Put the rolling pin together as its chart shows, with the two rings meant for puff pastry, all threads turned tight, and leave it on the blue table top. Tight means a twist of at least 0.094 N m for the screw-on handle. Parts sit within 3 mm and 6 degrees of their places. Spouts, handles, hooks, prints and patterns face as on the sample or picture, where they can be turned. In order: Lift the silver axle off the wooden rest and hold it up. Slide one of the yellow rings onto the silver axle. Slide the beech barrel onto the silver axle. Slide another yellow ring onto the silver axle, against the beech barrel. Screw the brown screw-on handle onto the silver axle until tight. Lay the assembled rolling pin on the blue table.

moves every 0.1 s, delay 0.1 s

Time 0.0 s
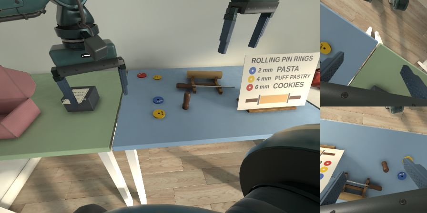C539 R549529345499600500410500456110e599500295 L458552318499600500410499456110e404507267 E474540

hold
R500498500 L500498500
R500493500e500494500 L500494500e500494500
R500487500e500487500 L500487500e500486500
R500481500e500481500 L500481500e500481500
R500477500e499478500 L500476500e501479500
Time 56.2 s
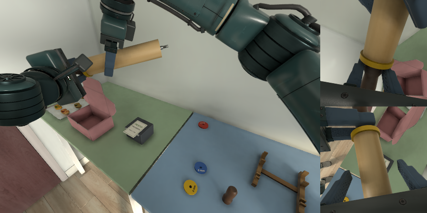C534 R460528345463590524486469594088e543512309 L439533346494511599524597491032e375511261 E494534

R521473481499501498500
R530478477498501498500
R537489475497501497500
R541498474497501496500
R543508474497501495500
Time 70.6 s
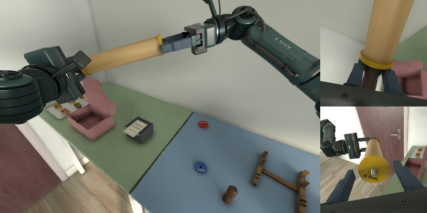C534 R495517348403523491491500600079e593540304 L438532346494511599525596491032e375511260 E494534

hold
R501499500
R506498500
R513498500500500499487
R522501499500500498500
R529506497501500495500
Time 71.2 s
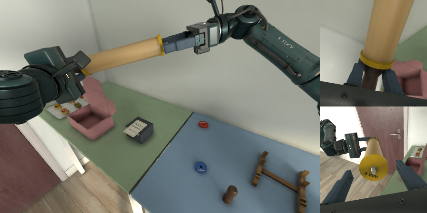C534 R498517348403524491491500600080e595540303 L438532346494511599525596491032e375511260 E494534

R531518491501500491500
R531530485501500487500
R529540481502500484500
R527545479502500482500
R525548478501499481500
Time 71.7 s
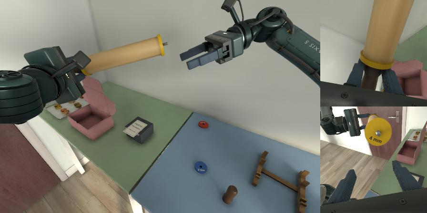C534 R513529342409541492491500600070e605541294 L438532346494511599525596491032e375511260 E494534

R525547477502499481500
R526547477502500481500e518500478
R527547477502500481500e517498477
R527546478502499481500
R527546478501499481500
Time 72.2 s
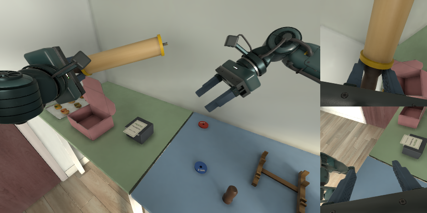C534 R527554330429570494491499600070e615541282 L438532346494511599525596491032e375511260 E494534

R528546478501500481500
R528546477502500481500
R528545477502500482500
R528544478502500482500
R528544478501500481500
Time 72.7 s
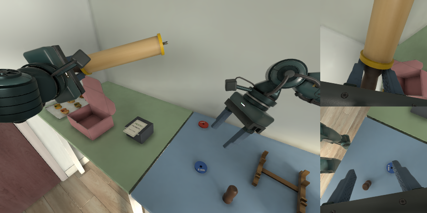C534 R542579319456590497491499600070e621543272 L438531346494511599525596491032e375511260 E494534

R527544478501500481500
R527544478502499481500
R526543479502499482500
R522541483501500486500
R516539487501500489500
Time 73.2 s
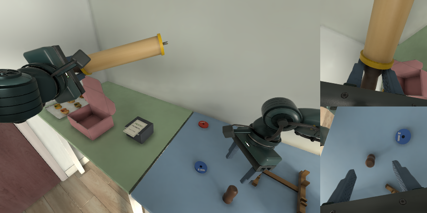C534 R556603307489599499490500600070e624546265 L438531346494511599525596491032e375511260 E494534

R510534492501500493500
R504528496e499504502
R502520499e498501503
R500512500
R500506500
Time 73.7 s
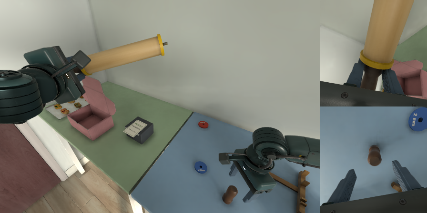C534 R561620303500600500490500600070e624550265 L438532346494511599525596491032e375511260 E494534

hold
hold
hold
R498503501
R496508501
R495516501
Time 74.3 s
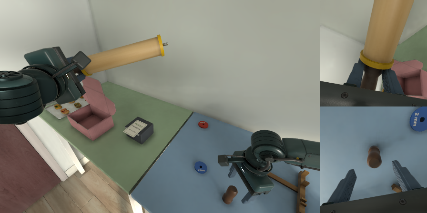C534 R561622304500600500491500600070e624550266 L438532346494511599525596491032e375511260 E494534

R496523501
R498529501
R499532500
R500529499
R500522499
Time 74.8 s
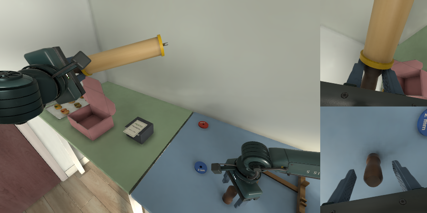C534 R559635304500600500491500600070e621555270 L438532346494511599525596491032e375511260 E494534

R500513500
R500507500
hold
hold
R500500500500500500460
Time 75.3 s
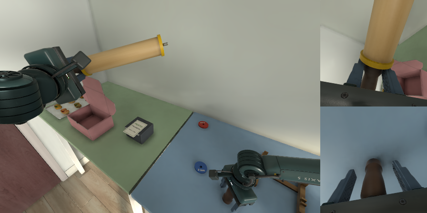C534 R559642304500600500491500600070e620558271 L438532346494511599525596491032e375511260 E494534

R500500500500500500460
R500500500500500500460
R500500500500500500460
R500500499500500500460
R500500499500500500460
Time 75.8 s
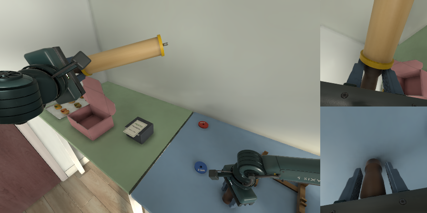C534 R559642304500600500491500600040e620558272 L438532346494511599525596491032e375511260 E494534

hold
hold
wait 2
R501496500
R500491500
R498481502500500501500
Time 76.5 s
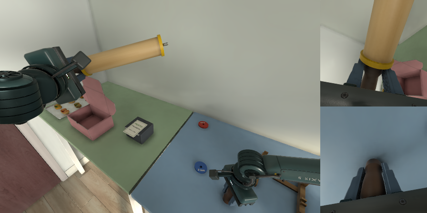C534 R559641304500600500491500600031e620558271 L438532346494511599525596491032e375511260 E494534

R496471504500500503500
R492462508499500507500
R488456512499500510500
R485453516498500513500
R483452518498500516500
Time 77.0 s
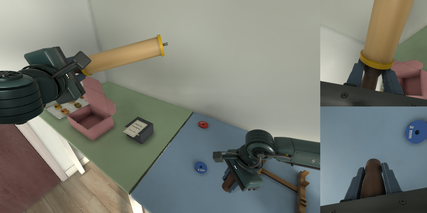C534 R555623308489599499491500600031e622552268 L438532346494511599525596491032e375511260 E494534

R482454518498500516500
R483455517499500515500
R482454517499500515500e499489505
R482451518498500516500e498491506
R482450519498500517500e496495509
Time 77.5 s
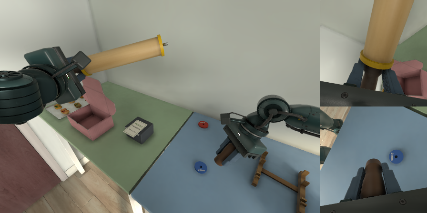C534 R546597318461592497491500600031e623547269 L438532346494511599525596491032e375511260 E494534

R482451519498500517500e495496511
R481450519499500517500e494494513
R481449519499500516500
R482450519498501516500
R483450519498501517500
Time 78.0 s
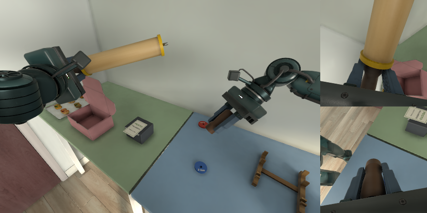C534 R536570328435576494490500600031e620544275 L438532346494511599525596491032e375511260 E494534

R483449519499500517500
R483448519499500516500
R482448518498500516500
R483449518498501516500
R484451518499501516500e486494517
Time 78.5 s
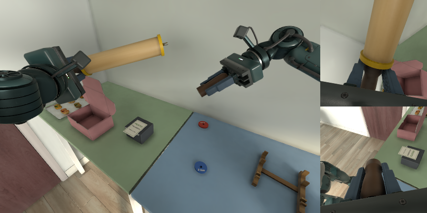C534 R527543338415553491490500600031e614543285 L438532346494511599525596491032e375511260 E494534

R485453518499500516500e485492517
R484453517499500515500
R483455516499500514500
R481463513499501512500
R479475509499501509500
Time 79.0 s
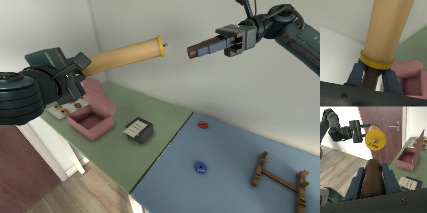C534 R518518347404528491490500600031e605539294 L438532346494511599525596491032e375511260 E494534

R478488504499500506500
R480497500500500503500
R485502498
R490502498
hold
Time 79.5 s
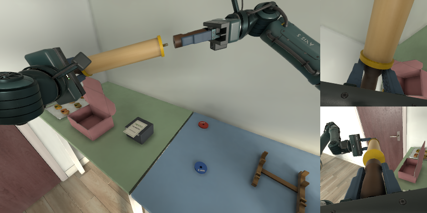C534 R508514349403521491491500600031e599539299 L438532346494511599525596491032e375511260 E494534

hold
hold
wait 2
R499500499
R498501499
R497501499500500499500
